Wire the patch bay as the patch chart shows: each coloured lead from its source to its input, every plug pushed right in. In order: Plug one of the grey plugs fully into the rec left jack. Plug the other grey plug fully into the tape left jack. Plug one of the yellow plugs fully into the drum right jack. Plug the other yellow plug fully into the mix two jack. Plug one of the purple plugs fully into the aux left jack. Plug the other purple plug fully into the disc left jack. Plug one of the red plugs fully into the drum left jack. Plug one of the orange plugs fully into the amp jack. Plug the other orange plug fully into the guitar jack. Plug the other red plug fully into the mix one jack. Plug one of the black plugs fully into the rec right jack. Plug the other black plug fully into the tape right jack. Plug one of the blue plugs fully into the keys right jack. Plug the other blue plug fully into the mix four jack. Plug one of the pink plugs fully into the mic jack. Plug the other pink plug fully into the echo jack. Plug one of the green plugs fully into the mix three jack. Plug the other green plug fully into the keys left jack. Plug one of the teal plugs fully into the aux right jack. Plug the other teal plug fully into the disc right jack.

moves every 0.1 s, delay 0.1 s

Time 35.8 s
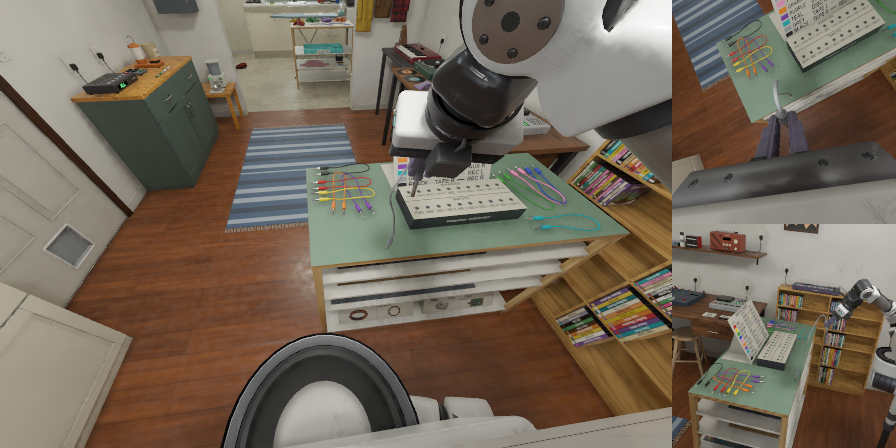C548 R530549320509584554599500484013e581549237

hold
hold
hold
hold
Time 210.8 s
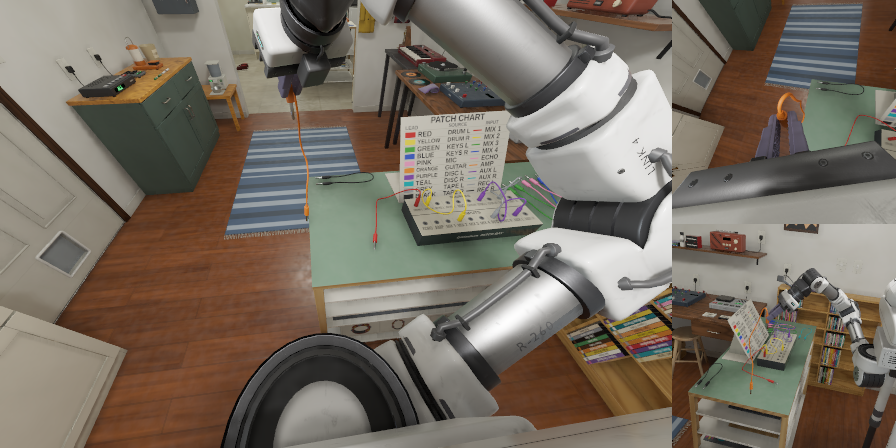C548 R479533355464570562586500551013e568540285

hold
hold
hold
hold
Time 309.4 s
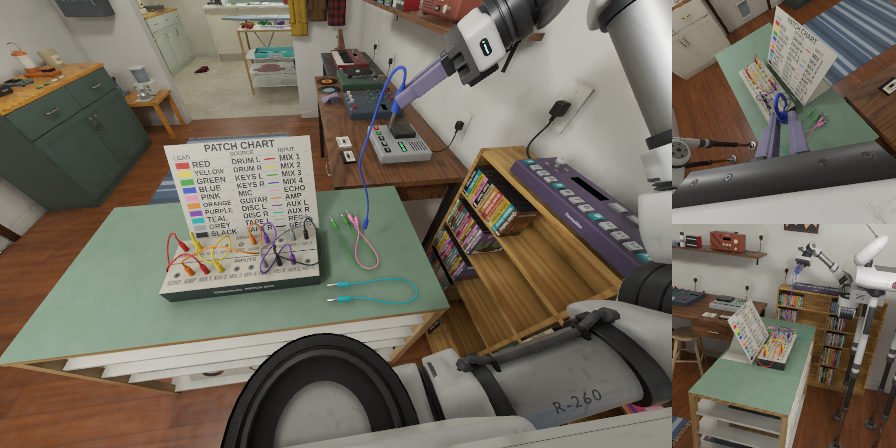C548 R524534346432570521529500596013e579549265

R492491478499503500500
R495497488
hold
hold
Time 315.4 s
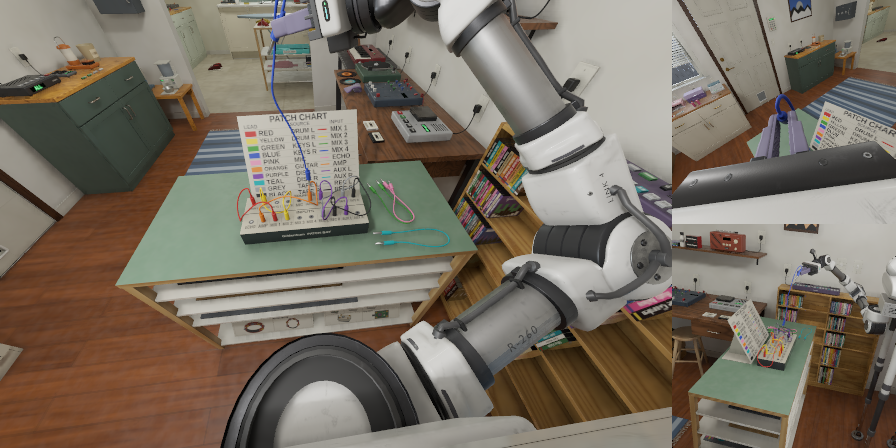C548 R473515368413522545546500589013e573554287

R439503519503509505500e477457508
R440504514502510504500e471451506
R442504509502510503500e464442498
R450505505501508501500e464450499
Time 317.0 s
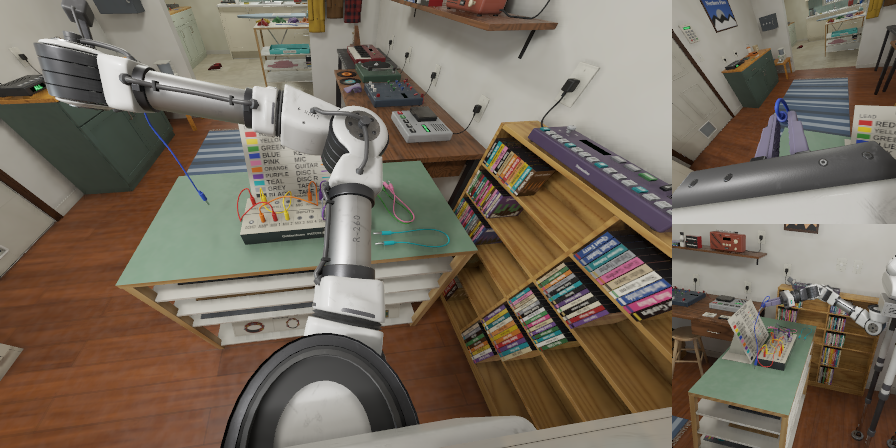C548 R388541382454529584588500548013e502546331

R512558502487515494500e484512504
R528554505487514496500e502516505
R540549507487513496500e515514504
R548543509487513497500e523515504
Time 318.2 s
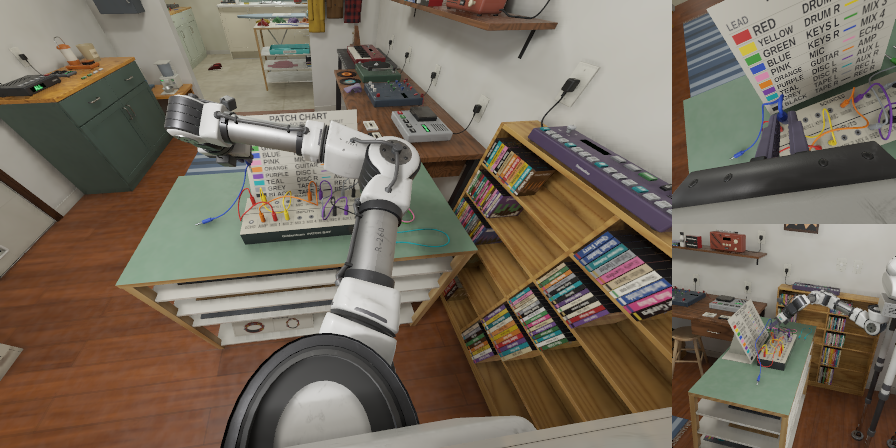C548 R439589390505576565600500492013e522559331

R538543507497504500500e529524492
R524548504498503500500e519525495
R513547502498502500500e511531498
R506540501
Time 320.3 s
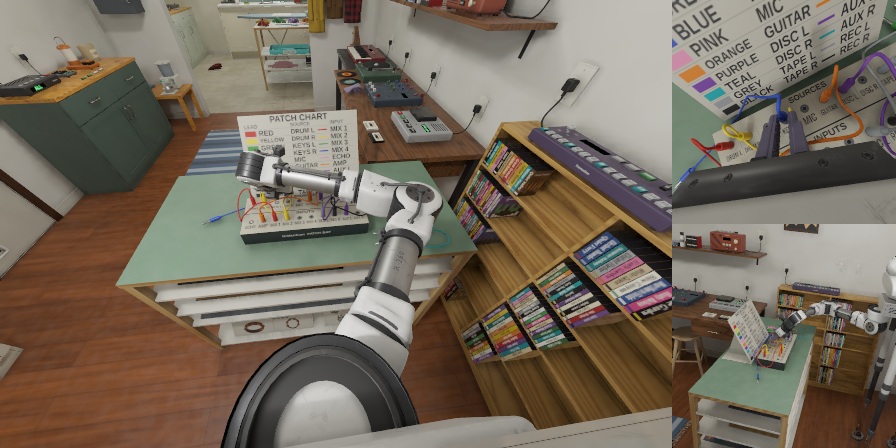C548 R457622395509579561599500485013e536579328

R499503503
R500504502
R500504503
R501504503
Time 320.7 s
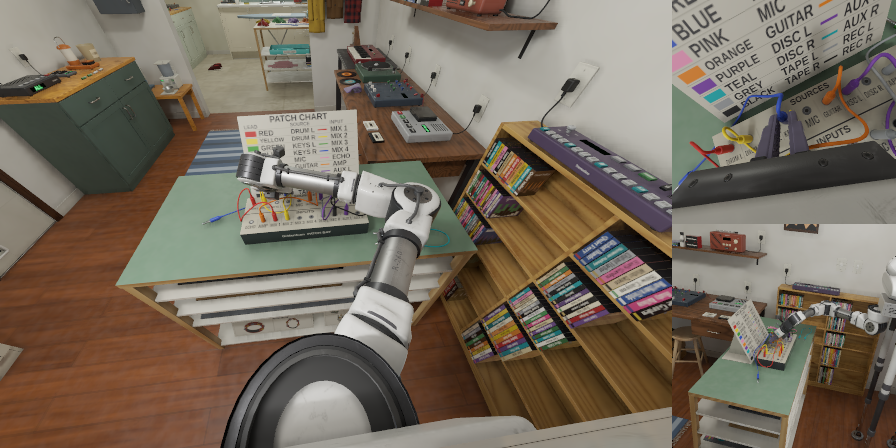C548 R456623396509579561599500485013e535580328

R501504503
R501504502
R500504501
R500505499e500499500
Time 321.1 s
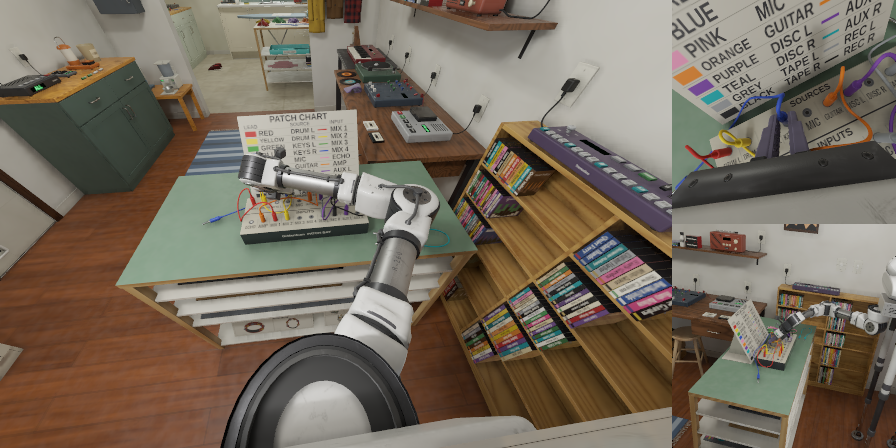C548 R457624397509578561599500485013e535580328

R500506499
R500507500
R500507500
R500507500
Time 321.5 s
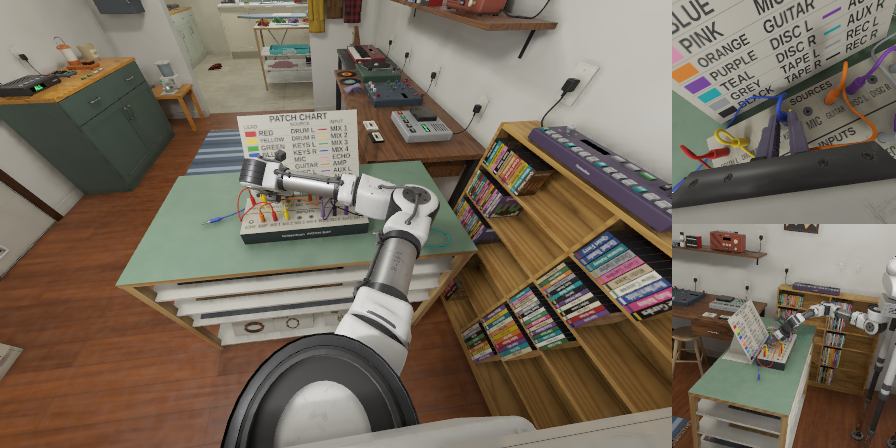C548 R457626396509578562599500485013e535581328

R500508500
R500510500
R500509500
R500509500
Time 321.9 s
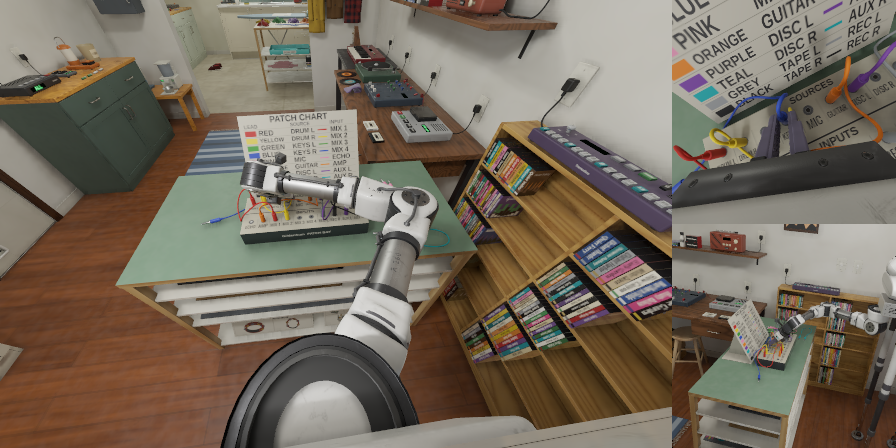C548 R457628397509578562599500485013e535582328

R500511500
R500512500
R500514500
R500516500
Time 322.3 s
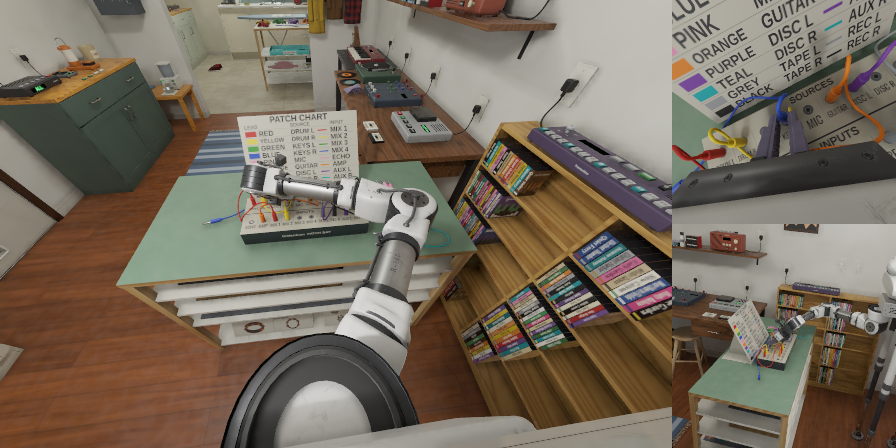C548 R456629397509577563599500485013e535583329

R500516500
R501512500
hold
hold
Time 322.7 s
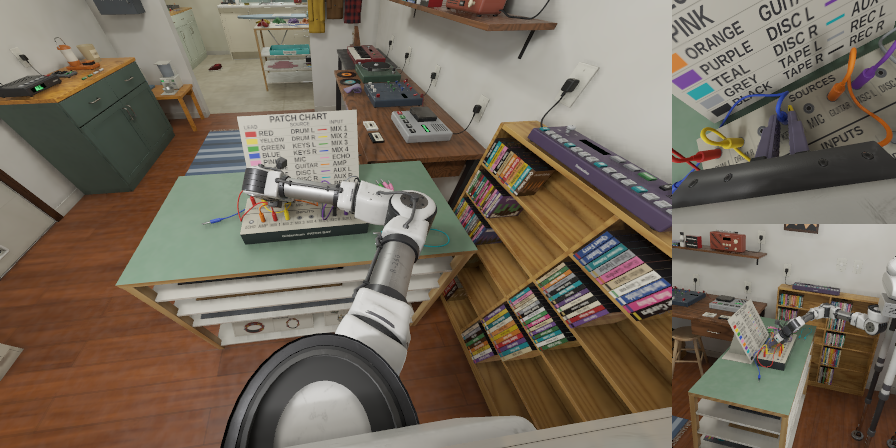C548 R457631397509577563599500485013e535584328

R500505500499500500500
R500501500500500500510
R500501500500500500508e501495500
Re500497500
R500500500
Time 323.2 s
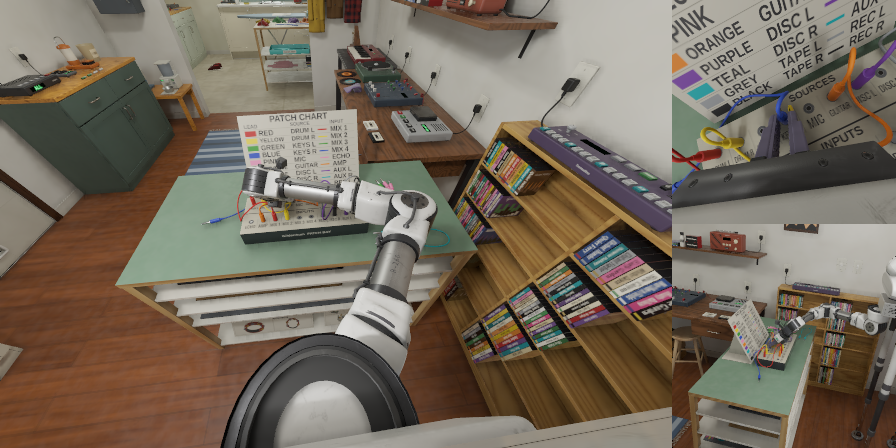C548 R457631396509577563599500485023e535583328

R500500500
R500497498
R500491494
R498479486
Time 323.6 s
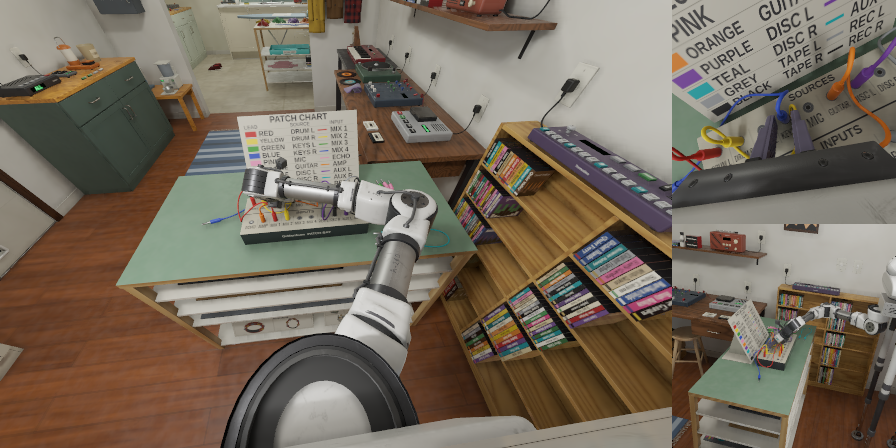C548 R457631396509577563599500485021e535583328

R496467478500500500509e502481500
R495455472499501500500
R492448471496502500500
R485446478491504501500e482471507
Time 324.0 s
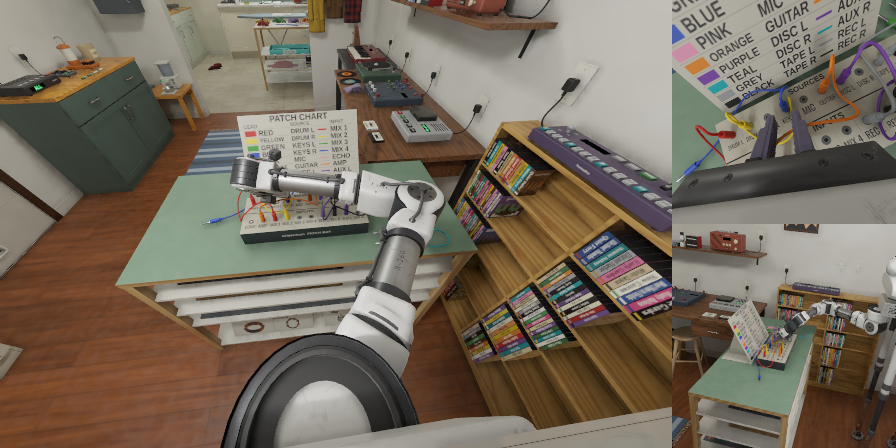C548 R455618387509578562599500485021e536576328

R476447487486506502500e468460510
R464451495482508503500e455447509
R454457500481511504500e441453509
R446469503480513506500e432475510
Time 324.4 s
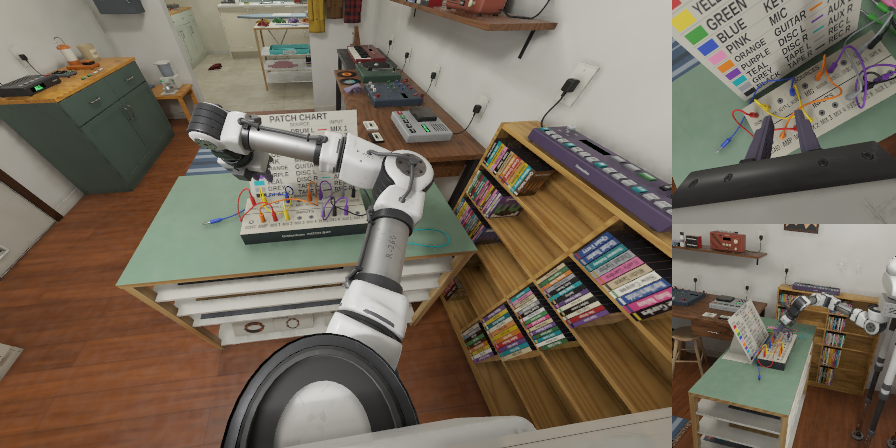C548 R443594381511590543597500475030e517556332

R440485504480514507500e428492508
R440504505481516508500e431496503
R444519505482518509500e437509501
R454535505484519511500e453525503
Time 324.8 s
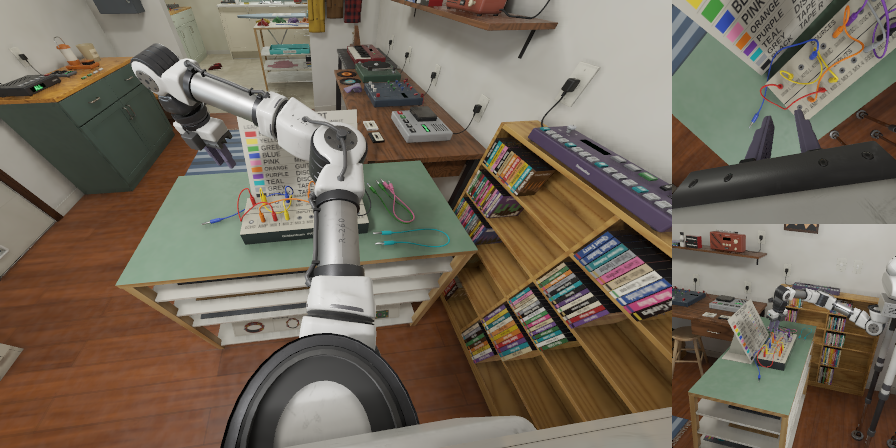C548 R421589382508598516590499457030e494553334

R464549505484520512500e468534504
R475555505485522512500e488537503
R482556504486523513500e502541504
R489552503488523515500
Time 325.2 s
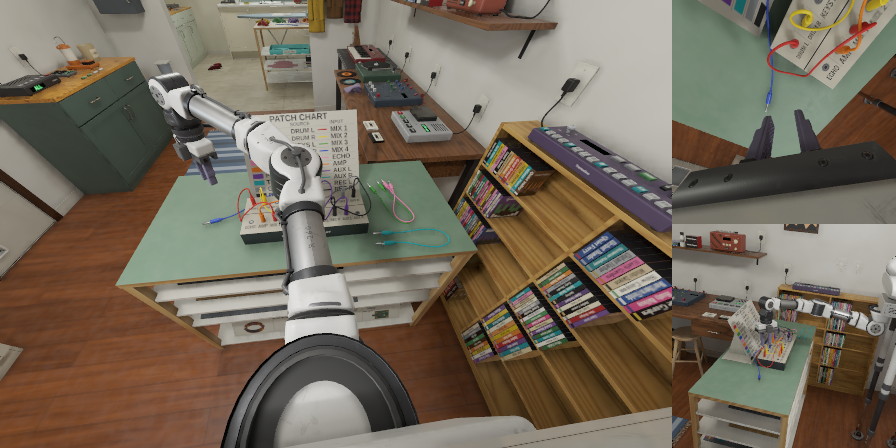C548 R405606384493599492574499433030e479565335

R493547503489523516500
R496541502491522516500
R497535501492521515500
R499526501494516512500
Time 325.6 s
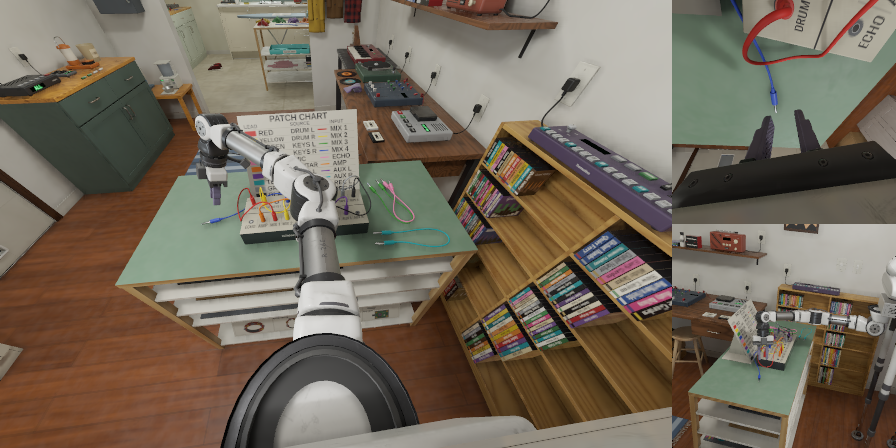C548 R401626385468593482548500412030e487582337

R499517501497510508500
R499509501499505504500
hold
hold
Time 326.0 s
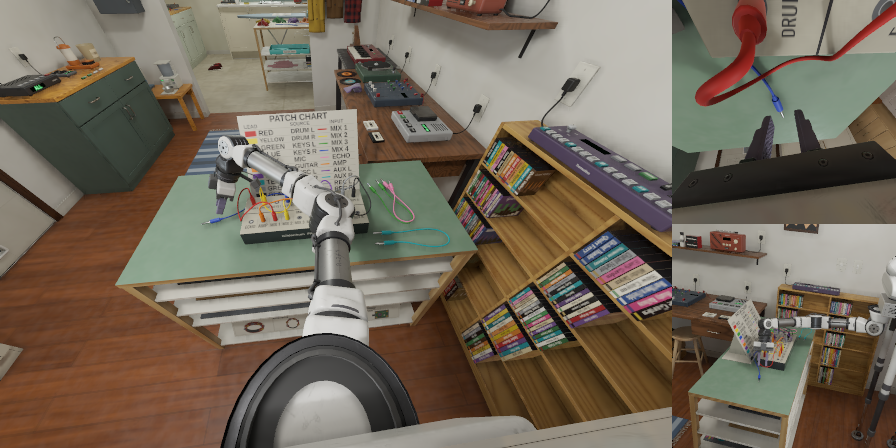C548 R400634385453587484532500405030e495592336

hold
Re501494501
R500500499e505482502
Re506471503
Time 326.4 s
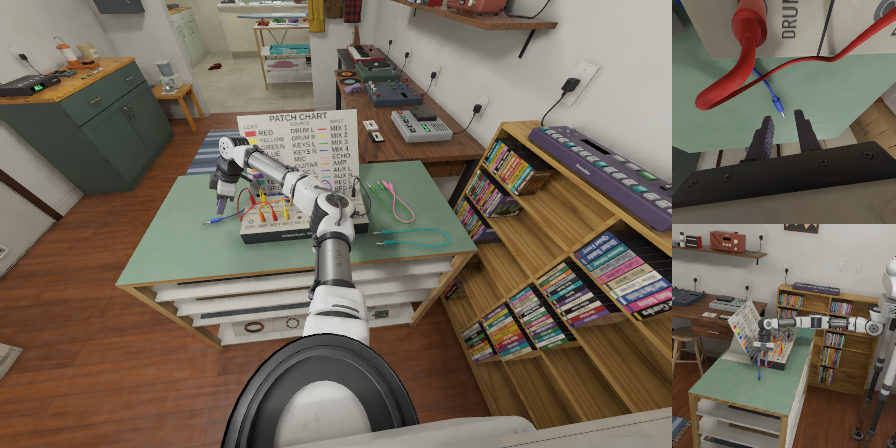C548 R400634385453587484533500405030e496592336

R501500500e505468502
R501501500e502468502
hold
Re495470499
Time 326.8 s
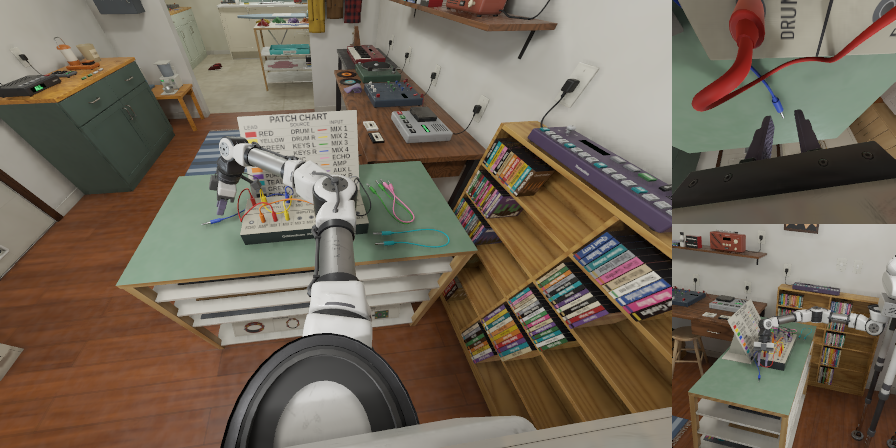C548 R401635385453587484533500405030e497579337

R500500500499500500500e492462498
Re490465497
Re490473496
Re489474495
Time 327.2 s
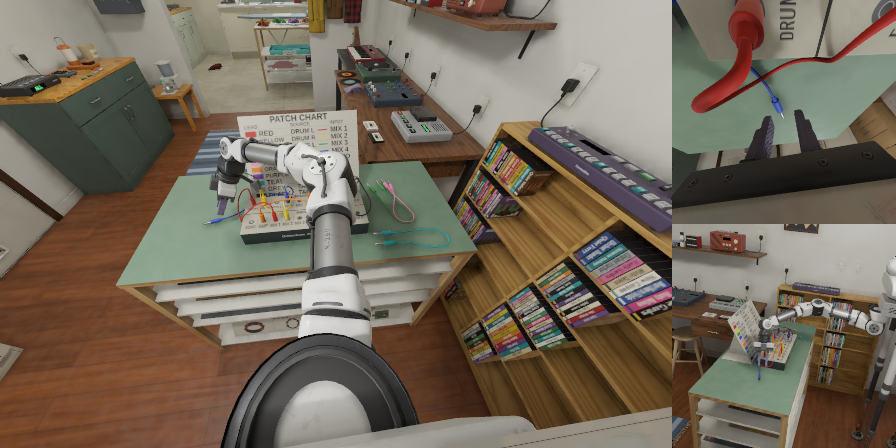C548 R400635385453587484533500405030e495567337

R500500500e487476495
Re488480495
hold
hold
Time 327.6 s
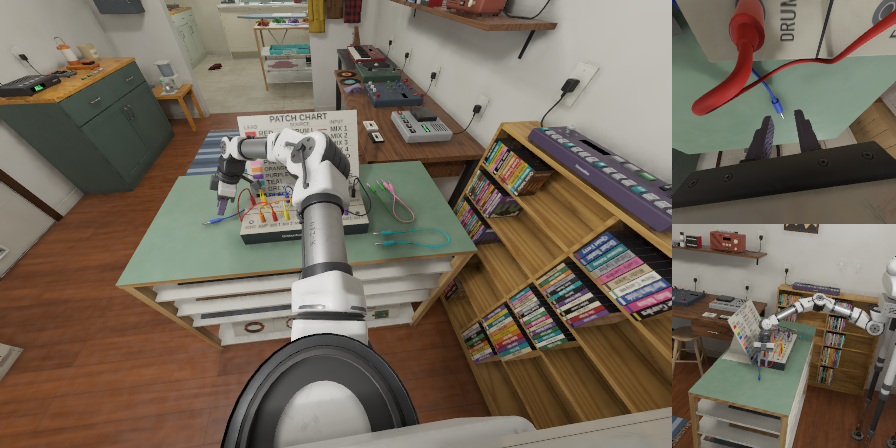C548 R401635385453587484533500406030e489557335

hold
R497503500500500501500
R493508501499499502500
R488514502499499503500e493523505
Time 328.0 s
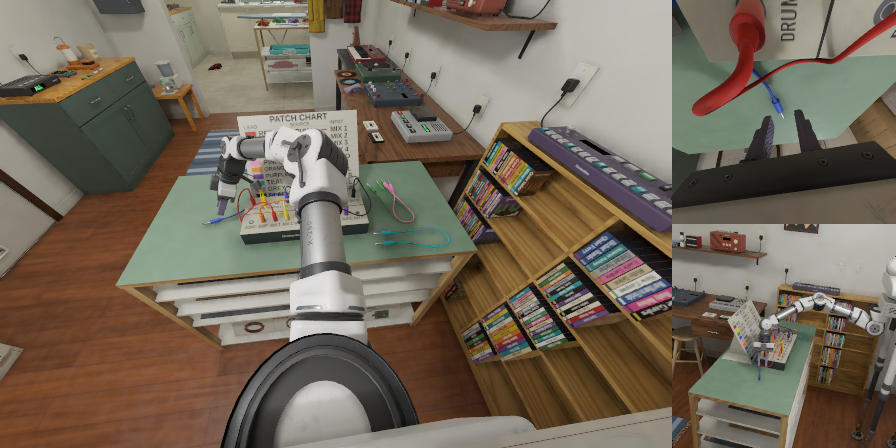C548 R400635386453587484533500406030e489557335

R485519502499498504500e494531505
R485521501499499504500e493533505
R486521500499499503500e493530502
R490518499e493521501
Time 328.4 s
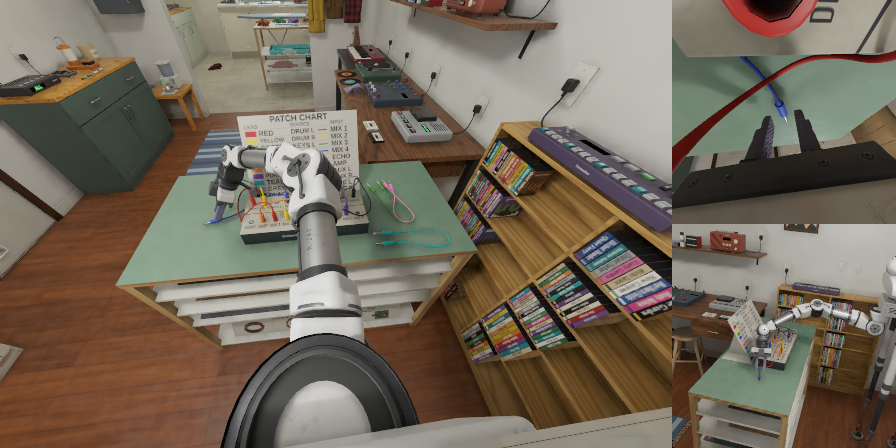C548 R394643386449584481535500406030e485571337

R494513499e497514500
R497508499e499511501
R498505500
hold
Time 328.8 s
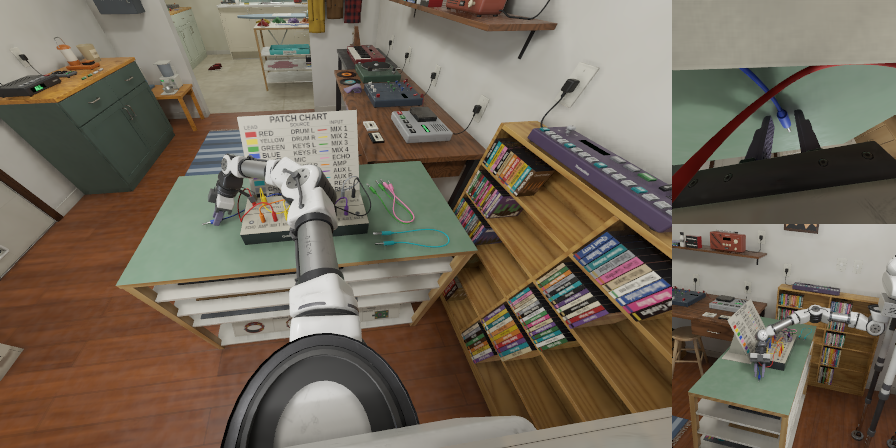C548 R392648386448583480535500406030e484576337

hold
R500502500500500500471
hold
hold
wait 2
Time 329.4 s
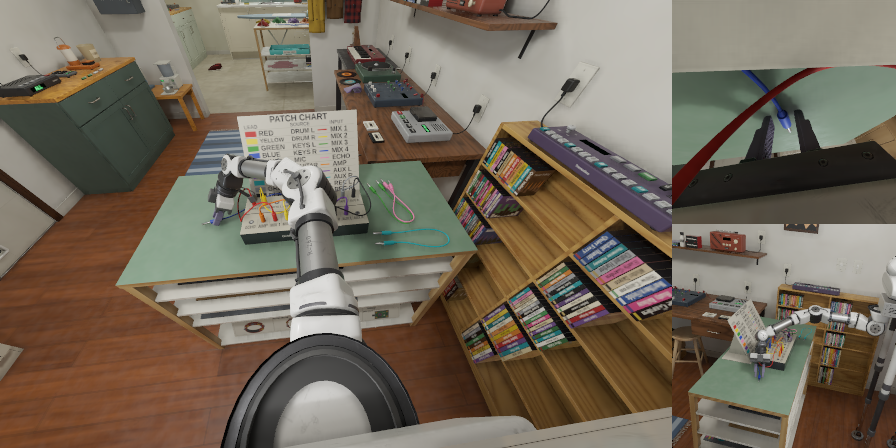C548 R391648386448583481535500406025e484576337

hold
hold
hold
R500497499
R501489498500499499500e503498501
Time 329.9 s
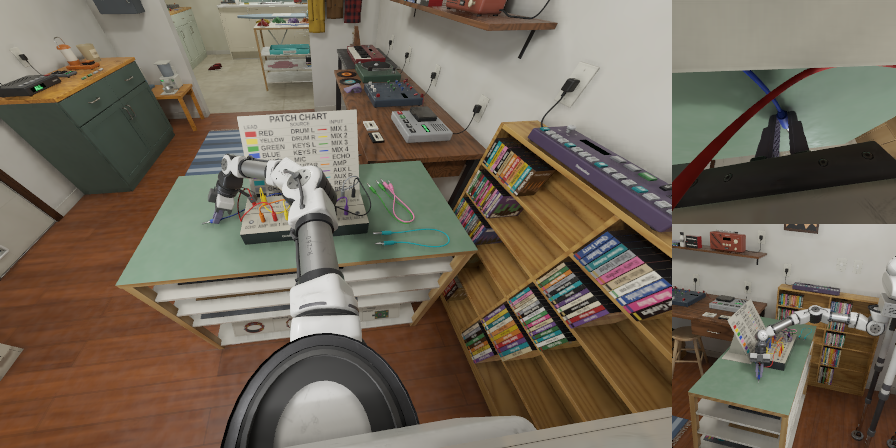C548 R391648386448583481535500406013e484576337

R505473498501496497500e503490501
R510460497502491494500e500478498
R516449496505485491500e494466497
R520442494507481488500e492460494
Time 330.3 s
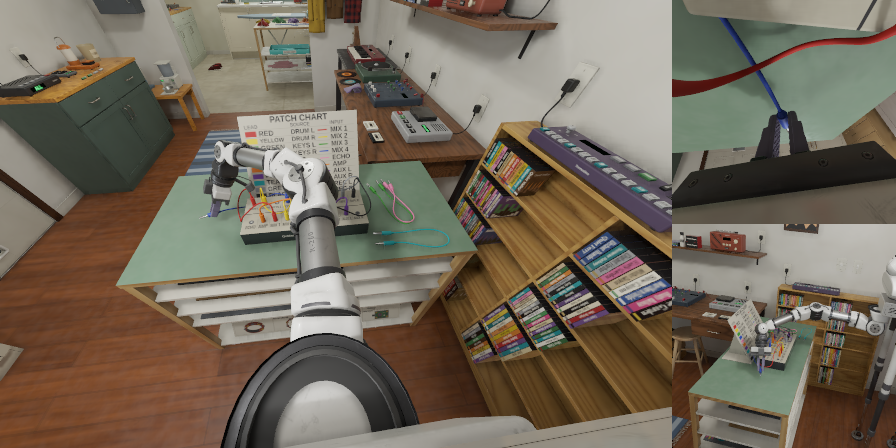C548 R394636385455586478543500410013e485571337

R524438493509479487500e494457492
R527438493510479487500
R532441492511479487500e507461490
R537445491512480487500e517470493
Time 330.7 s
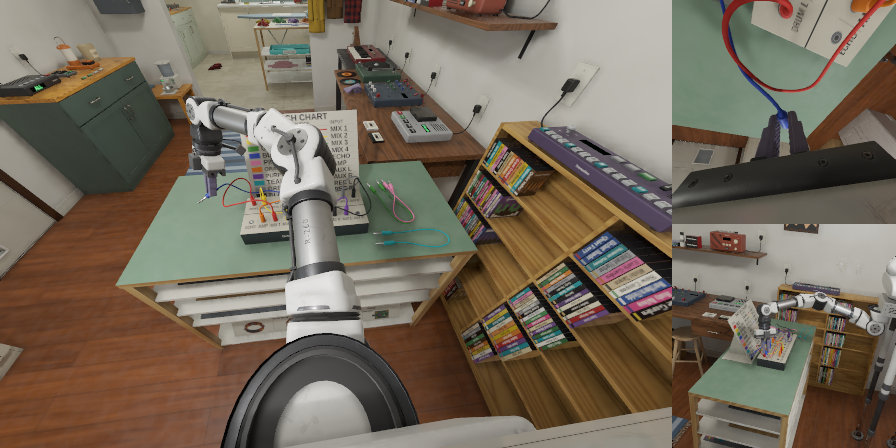C548 R405610382478596481568501427013e484554333

R541449491514480487500e528479495
R546452492516481488500e536483495
R551461495517481489500e544485493
R556470498518482490500e551489491
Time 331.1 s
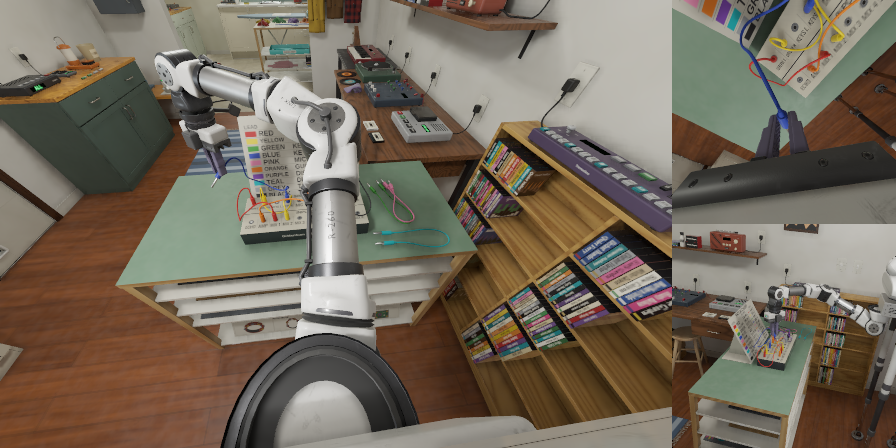C548 R422589378498600499586501449013e496543331

R561483500519483491500e560494488
R565493501520483491500e567504486
R567501501522484492500e572509480
R566508500523484494500e575520475
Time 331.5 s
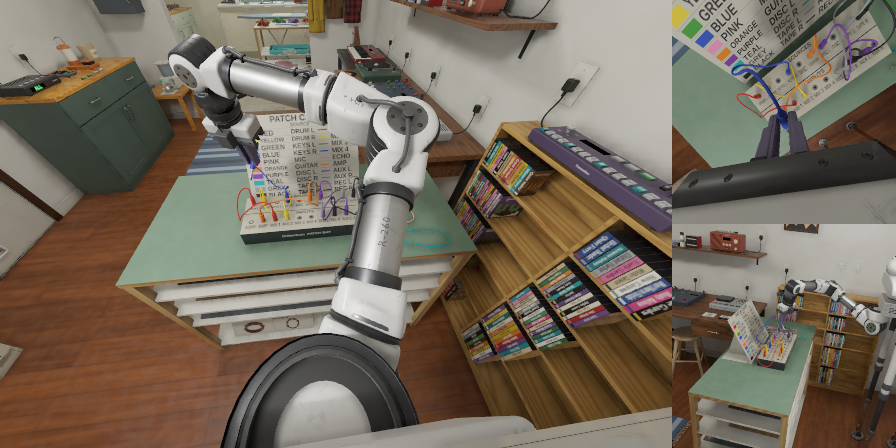C548 R448583378508596528596500472013e520541326

R561518499524485496500e575528469
R554528498525485497500e570530462
R541539497526486498500e561533460
R529546496525486499500e550540463
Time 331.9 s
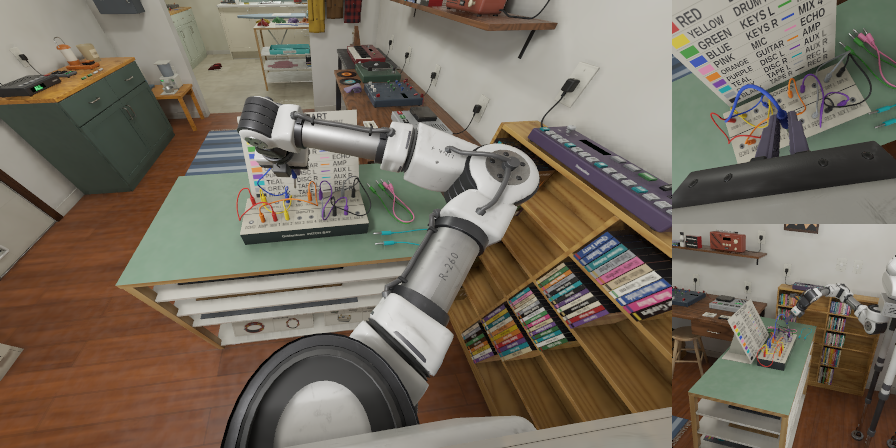C548 R473592377504578562600500494013e552551313

R516547497522488501500e538542470
R508544497518490502500
R503537498511494501500
R501531499505497500500
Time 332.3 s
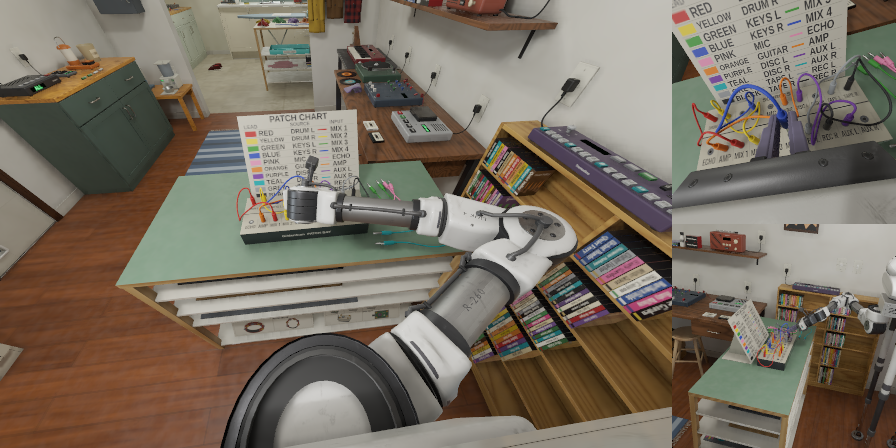C548 R479612376492557582599500510013e568568300

R500522500
R501514500
R501506500e500502500
Re500499500
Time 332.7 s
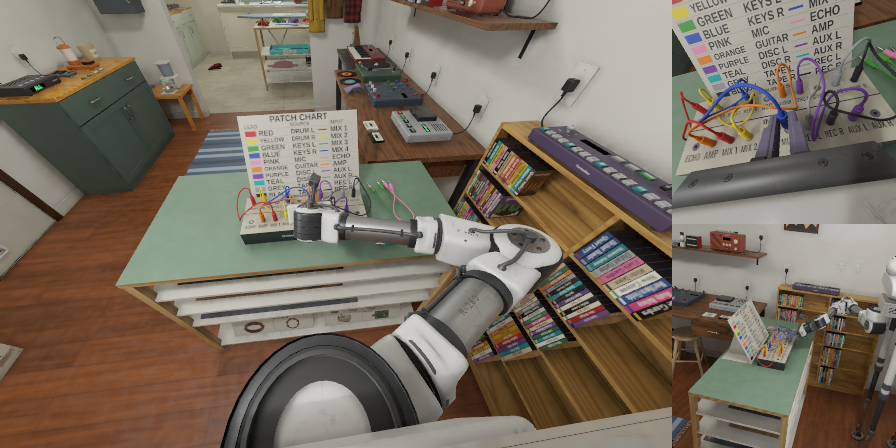C548 R479620376491555583599500512013e570577299

hold
hold
hold
R499501501502500501500
R499503502504500501500
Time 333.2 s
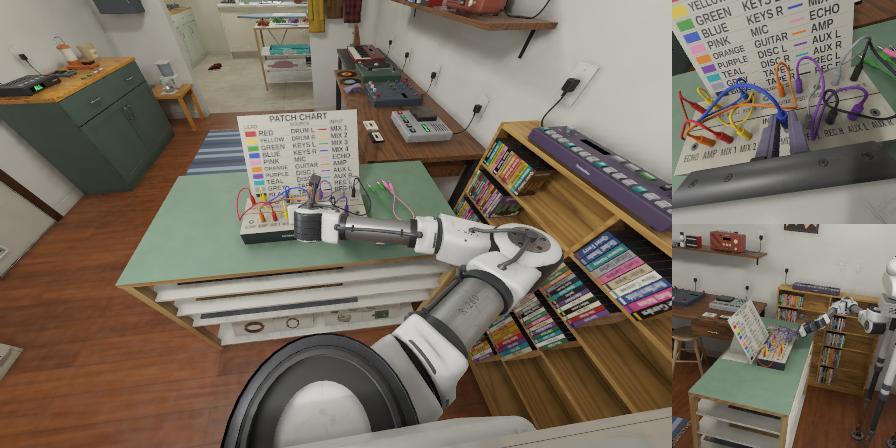C548 R479620376491555583599500512013e570577299

R499504502506500501500
R498504502507500501500
R498504502506500501500
R498503502504500500500e500504501
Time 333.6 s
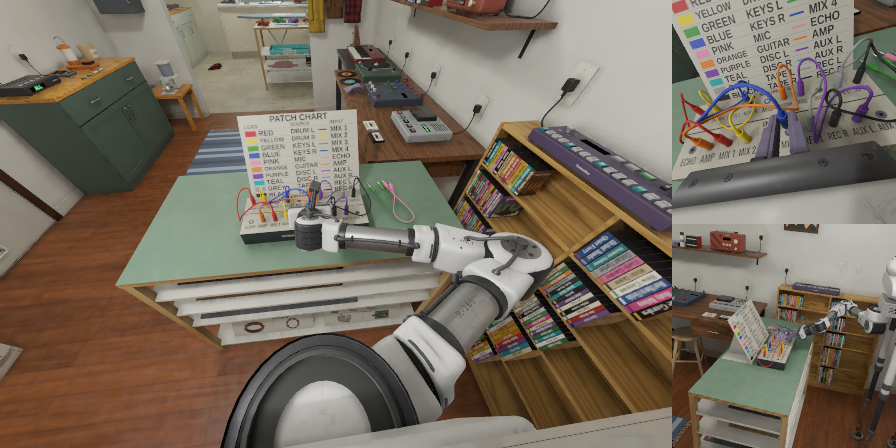C548 R479622377490548587599500512013e570582298

R500504502
R500504503
R500504503
R500503503
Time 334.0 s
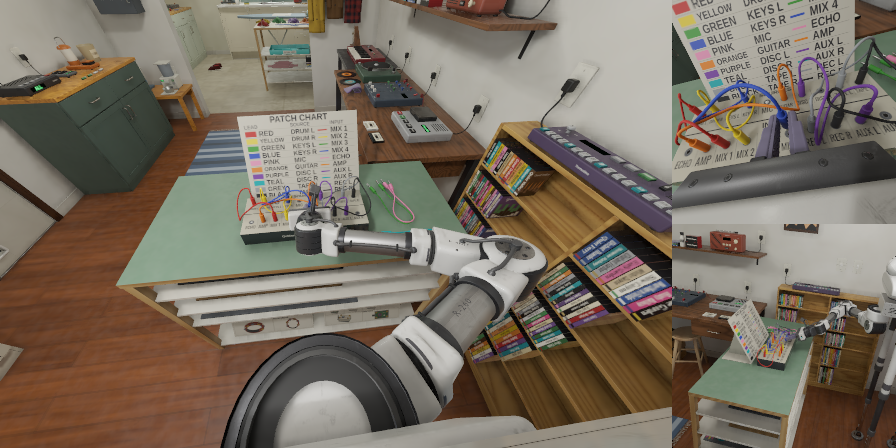C548 R479624378490546588599500512013e569584299

R500503502
R500504501
R500505500
R500508500
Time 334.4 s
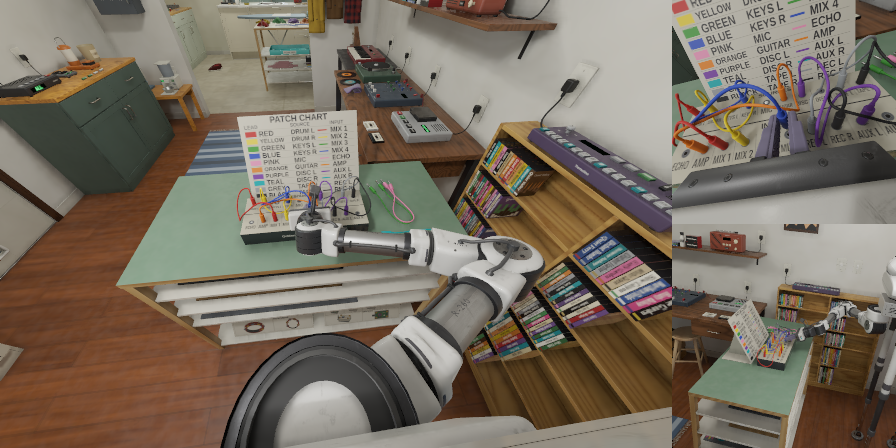C548 R479624378490545589599499512013e569585299

R500510500
R500513500
R500515501
R500518501
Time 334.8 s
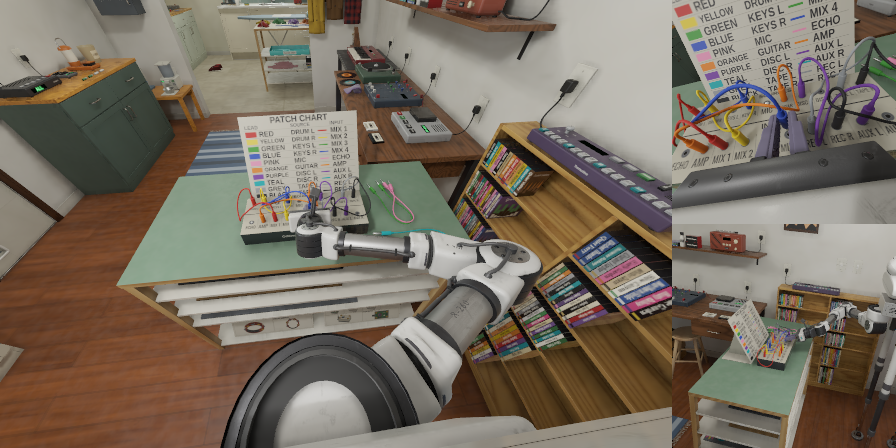C548 R478624378490542590599499512013e569587299

R500520501
R500501502499500500500
hold
hold
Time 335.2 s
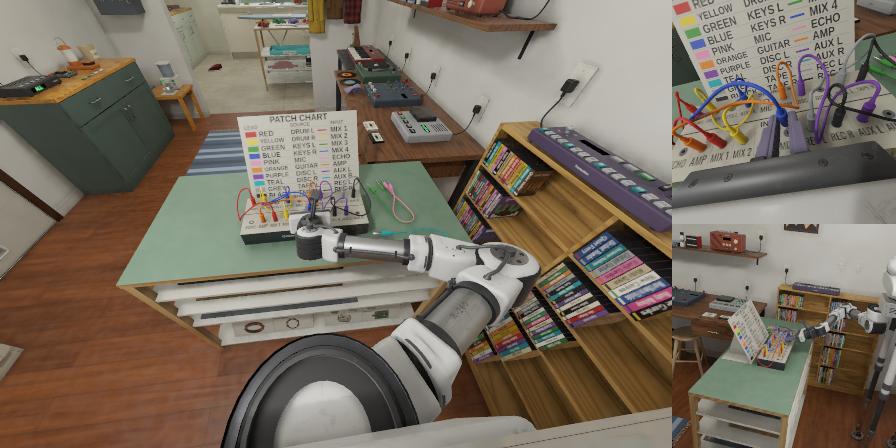C548 R479625378490543590599499512013e569588298

hold
hold
hold
R500499500
